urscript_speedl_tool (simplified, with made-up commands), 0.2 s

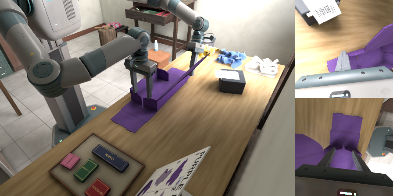R -43 532 687, 0 100 0, -81 0 59, 70. L 224 571 897, -16 89 -42, -58 -43 -69, 0. Base. Camera 617, -2 63 77, 100 4 0

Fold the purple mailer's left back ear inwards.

right: speedl(in_tool([0.002, -0.001, 0.001, 0.00, 0.00, 0.00]), a=5)
right: rq_move(115)
left: speedl(in_tool([-0.042, 0.083, 0.043, 0.01, 0.00, 0.01]), a=5)
left: rq_move(254)
set_base([0.000, 0.000, 0.00])
